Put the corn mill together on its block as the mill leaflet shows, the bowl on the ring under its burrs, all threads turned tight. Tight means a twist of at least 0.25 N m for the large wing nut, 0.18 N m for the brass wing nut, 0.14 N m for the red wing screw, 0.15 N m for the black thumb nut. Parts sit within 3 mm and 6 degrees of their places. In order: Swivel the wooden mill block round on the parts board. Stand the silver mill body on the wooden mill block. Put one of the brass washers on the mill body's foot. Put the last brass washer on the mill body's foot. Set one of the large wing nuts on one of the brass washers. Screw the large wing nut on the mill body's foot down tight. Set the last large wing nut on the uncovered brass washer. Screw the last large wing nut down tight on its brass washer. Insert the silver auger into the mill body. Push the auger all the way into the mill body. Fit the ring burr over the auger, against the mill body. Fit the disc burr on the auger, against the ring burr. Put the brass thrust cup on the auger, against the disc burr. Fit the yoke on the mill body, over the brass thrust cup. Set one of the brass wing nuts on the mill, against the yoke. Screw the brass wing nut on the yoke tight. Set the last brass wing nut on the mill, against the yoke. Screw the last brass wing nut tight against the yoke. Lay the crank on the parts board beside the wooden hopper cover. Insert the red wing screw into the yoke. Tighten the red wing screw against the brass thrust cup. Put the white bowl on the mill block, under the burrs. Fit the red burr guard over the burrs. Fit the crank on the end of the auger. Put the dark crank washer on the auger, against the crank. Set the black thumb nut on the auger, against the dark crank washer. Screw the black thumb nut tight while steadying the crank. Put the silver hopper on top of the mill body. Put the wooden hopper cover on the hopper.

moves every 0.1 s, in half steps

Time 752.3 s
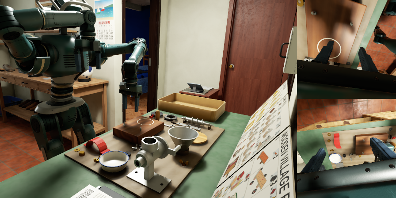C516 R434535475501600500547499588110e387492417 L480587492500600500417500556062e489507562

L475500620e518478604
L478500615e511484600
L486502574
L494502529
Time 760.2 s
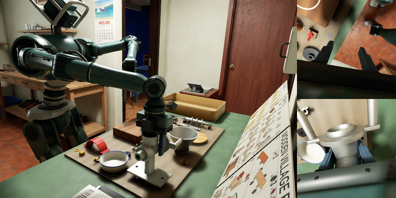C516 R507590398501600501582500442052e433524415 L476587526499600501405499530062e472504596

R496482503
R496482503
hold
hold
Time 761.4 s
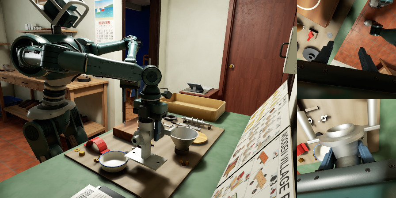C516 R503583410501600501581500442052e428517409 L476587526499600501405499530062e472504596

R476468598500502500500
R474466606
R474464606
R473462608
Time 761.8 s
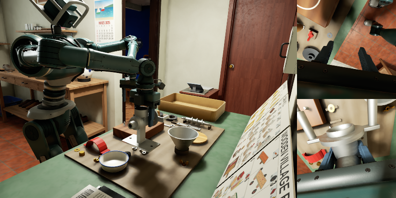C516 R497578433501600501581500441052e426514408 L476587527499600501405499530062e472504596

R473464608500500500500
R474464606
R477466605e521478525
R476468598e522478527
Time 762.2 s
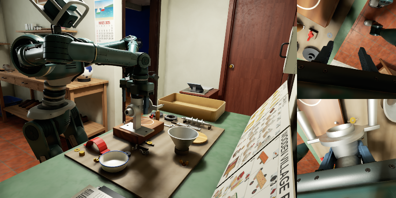C516 R492574452500600501581500441052e429510411 L476587527499600501405499530062e472504596

R476468589e524478531
R478466581e521478529
R481466571e521482529
R486474558e517486524
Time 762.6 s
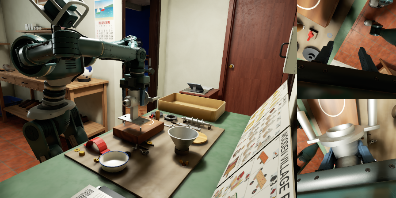C516 R488570471500600501581501441052e434507417 L476587527499600501405499530062e472504596

R488486544500502500500e514490521
R491502529e512500515
R492512520e511506513
R495516513e509508509
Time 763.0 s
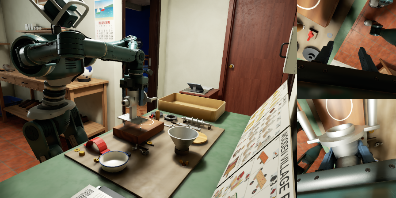C516 R486573477500600501580501440052e436507420 L476587527499600501405499530062e472504596

R497510510e507504508
R498502504e503500504
Re501496503
hold
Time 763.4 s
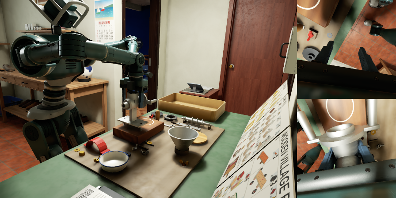C516 R486576477500600501580501440052e437509421 L476587527499600501405499530062e472504596

hold
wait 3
R498490499
hold
hold
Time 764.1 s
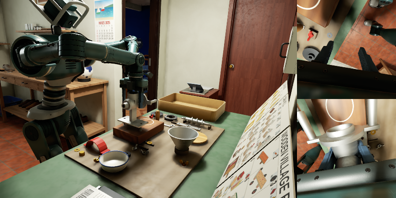C516 R486576477500600501580501440052e437509421 L476587527499600501405499530062e472504596

hold
R496498500
R496508500499498502500
R496512500
R497504501
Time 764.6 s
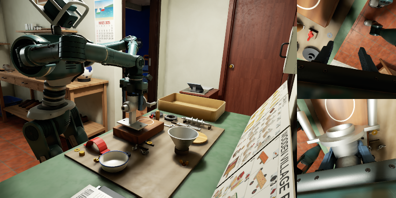C516 R486579477499600501581501441052e437510421 L476587527499600501405499530062e472504596

R497496501
hold
hold
R500494500
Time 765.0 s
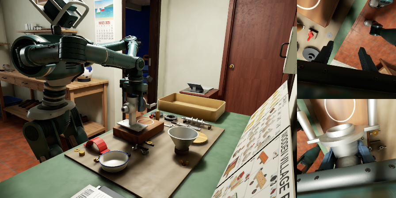C516 R486580477499600501581501441052e437511421 L476587527499600501405499530062e472504596

R500502500
R497508501
R497504501
R497498501
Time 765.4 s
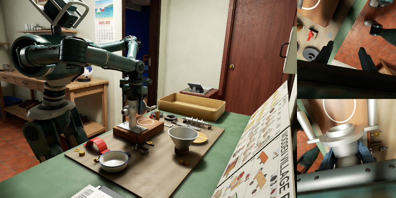C516 R486584477499600501581501441052e438513421 L476587527499600501405499530062e472504596

hold
hold
hold
R500502500500500500518
hold
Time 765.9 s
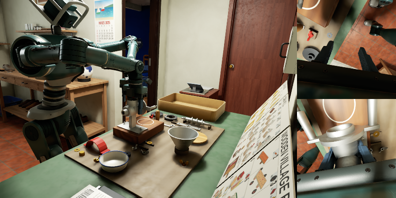C516 R486584477500600501581501441052e438513421 L476587527499600501405499530062e472504596

hold
hold
R498500499
R497480501
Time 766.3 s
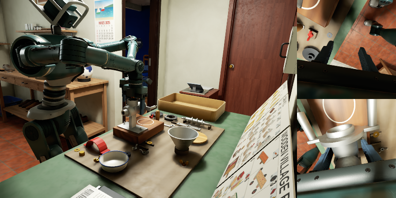C516 R486584477500600501581501441070e438513421 L476587527499600501405499530062e472504596

R497458501
R500446500
R500444500
R500446500
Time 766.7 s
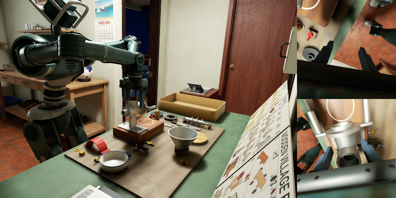C516 R486574477500600501581500441070e437508420 L476587527499600501405499530062e472504596

R500450500
R500466500e496476503
Re499488502
hold
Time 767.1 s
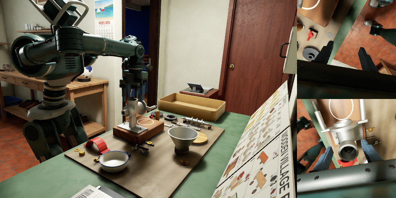C516 R485567477500600501581500441070e436504421 L476587527499600501405499530062e472504596

hold
hold
hold
R503500499
R503502499
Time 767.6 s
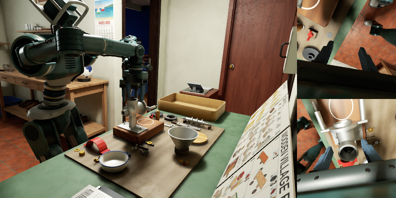C516 R486567477500600501581501441070e436505421 L476587527499600501405499530062e472504596

hold
hold
hold
R501466498500502500500
R505436496502510501494
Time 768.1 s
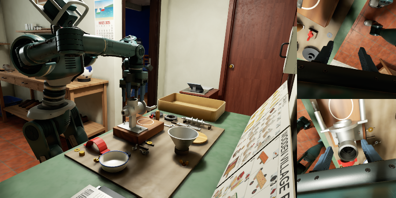C516 R486565477500600501581501441070e436504421 L476587527499600501405499530062e472504596

R511432488503526504500
R517452477505544507488
R522472471505556507500
R526488468505562507494
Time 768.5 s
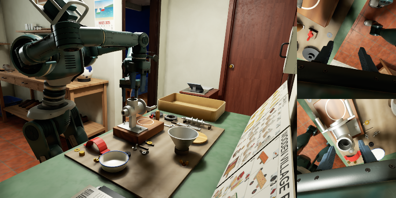C516 R489554473497600504561506421057e434500420 L476587527499600501405499530062e472504596

R526502468504562509500
R526512468505562512494
R524524467504562513500e505510503
R524534467502560513493e507512504
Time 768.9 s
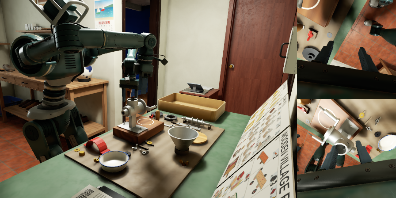C516 R494556466491599511520512403045e435502420 L476587527499600501405499530062e472504596

R526542468501560512500
R525548470500560513500
R526558468501562516500
R526566468501560516500
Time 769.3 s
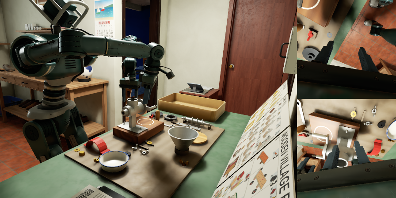C516 R499565460487598516480513403038e438507422 L476587527499600501405499530062e472504596

R526578468499558515500
R524588467498558517497
R524596472498556517500
R523602474496552516500
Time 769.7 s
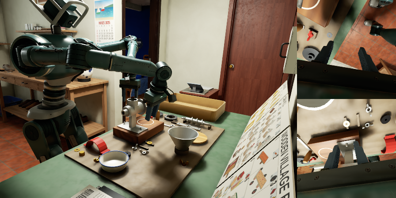C516 R505584453482596523436507423035e442518427 L476587527499600501405499530062e472504596

R512596486496538512500
R500580500497520505500
R495548504499508502500
hold
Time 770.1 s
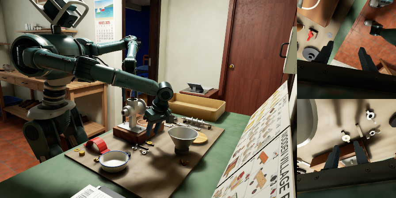C516 R506600452481595525423501436035e444529432 L476587527499600501405499530062e472504596

hold
hold
R495518504
R492536511
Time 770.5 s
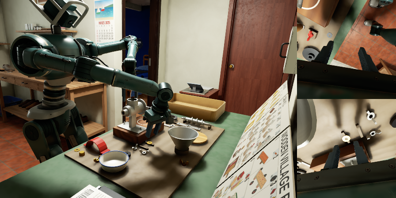C516 R506601452481595525423501436035e444529432 L476587527499600501405499530062e472504596

R489542512
R493534510
R494530508
R495524506
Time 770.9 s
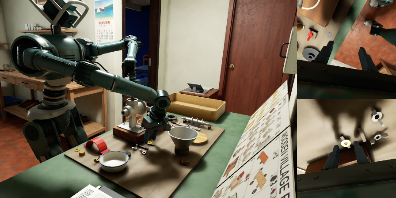C516 R504609454481595525423501436035e444533433 L476587527499600501405499530062e472504596

R496514503
hold
hold
R500500500500500500497
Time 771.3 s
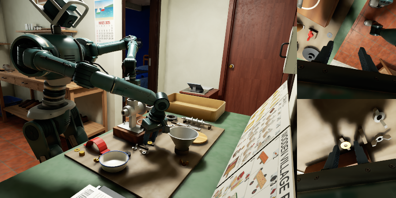C516 R504611455481595525423501437035e444534433 L476587527499600501405499530062e472504596

hold
R502500501500500500497
hold
R500500500500500500497
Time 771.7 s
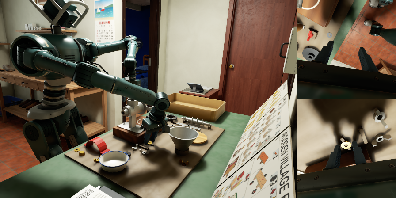C516 R504611455481595525423501436029e444534433 L476587527499600501405499530062e472504596

hold
R500500500500500500497
R500500500
R500500500500500500497
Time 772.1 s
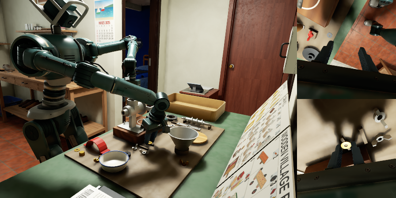C516 R504611455481595525423501436024e444534433 L476587527499600501405499530062e472504596

hold
R500498500
R500488500
R500476500
R500470500
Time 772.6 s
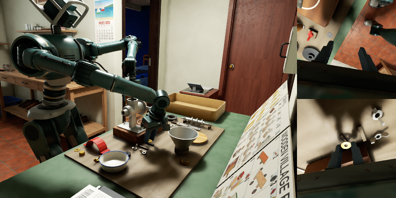C516 R504609455481595525423501437024e444532432 L476587527499600501405499530062e472504596

R500472500
R500482500
hold
hold
hold
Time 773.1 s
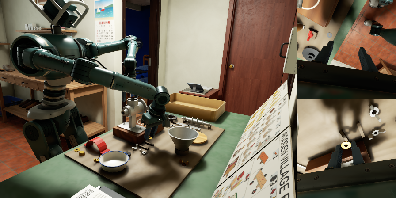C516 R504605455481595525423501437024e443530430 L476587527499600501405499530062e472504596

R493464514503508504500
R482432529508518506500e489454469
R472426540511524508500
R463450544513524509500
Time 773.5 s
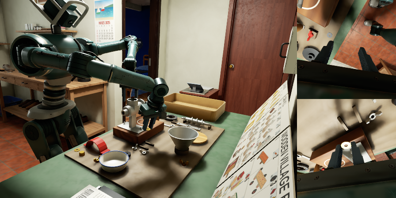C516 R500594460480593531417501445024e441523425 L476587527499600501405499530062e472503596

R461488540
R463516532504506502500
R475522518
R490510506
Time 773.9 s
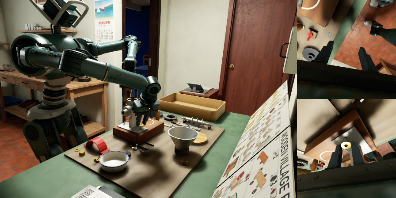C516 R493594467480591536413501451024e437522420 L476587527499600501405499530062e472503596

hold
hold
R500506500
R501514498
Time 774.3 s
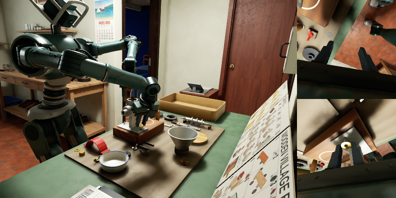C516 R493595467480591536413501451024e437522420 L476587527499600501405499530062e472503596

R501516498
R502514501
R500514500
R500516500
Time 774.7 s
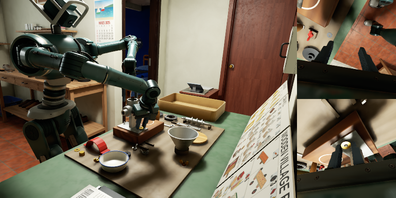C516 R493598467480591536413501451024e438524420 L476587527499600501405499530062e472503596

hold
hold
hold
R500500500500500500511
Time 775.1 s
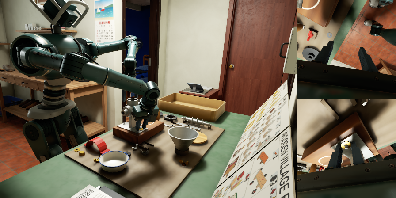C516 R493599467480591536413501451024e438525421 L476587527499600501405499530062e472503596

hold
hold
hold
R501496498
R504482493
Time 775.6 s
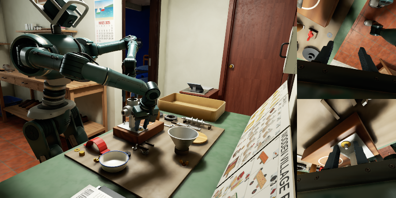C516 R493599467480591536413501451035e438525421 L476587527499600501405499530062e472503596

R507466486
R511456483
R510458485
R507474490
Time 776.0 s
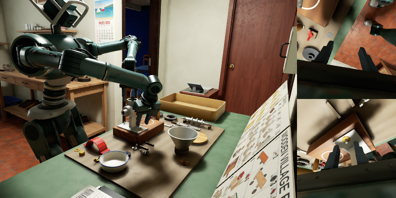C516 R495593464480591536413501451035e437521420 L476587527499600501405499530062e472503596

hold
R498500499
hold
R500500500
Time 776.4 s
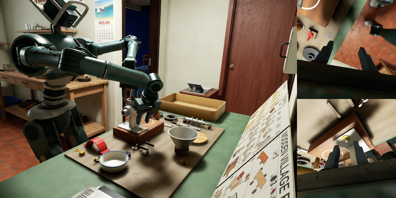C516 R495590463480591536413501451035e437521420 L476587527499600501405499530062e472503596

R499496497 L503500504
R491478477498494499500 L517500524
R479462453497486494500 L531500548
R449472433493474487500 L539500559
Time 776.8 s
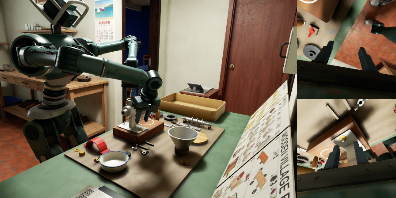C516 R494588460480592535415501448035e435518416 L478587530499600501405499530062e471504600

R416498427491464486500 L537500555
R394514431490462486500 L524500535
R386516443489462487500 L509500514
R379518455490464488500
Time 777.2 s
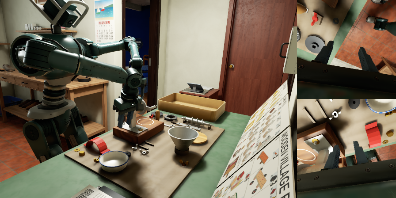C516 R474587445484596522432505427035e417515401 L484587539499600501405499530062e469505607

R375520462491464491500
R375522471492466494500e402500458 L500500500
R374522477491468495500 Le499496497
R376524487491472495500
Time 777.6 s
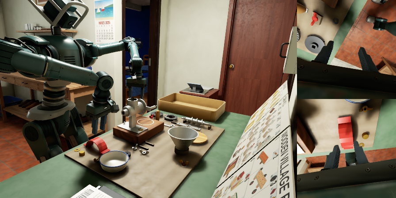C516 R448592438486598512452504412035e396515392 L484587539499600501405499530062e468505607

R382528493491474495500
R409544497495482497500
R445550501498490499500
R474538502499496502500
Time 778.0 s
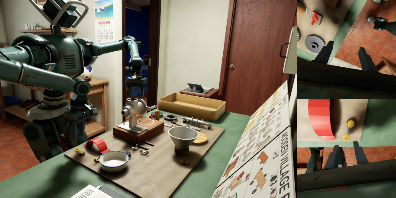C516 R429600438488599506464502407035e382519389 L484587539499600501405499530062e468504607

R493516501499498502500
hold
hold
R499520502
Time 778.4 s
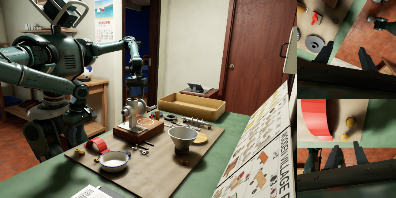C516 R428602438487599506465501406035e382520389 L484587539499600501405499530062e469504607

R497540505e511520501 Le500500500
R495546504
R496538503
R497532501
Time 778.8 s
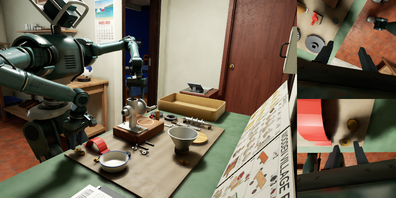C516 R428609438487599506465501406035e385523389 L484587539499600501405499530062e469504607

R495528502
R496518500
hold
hold
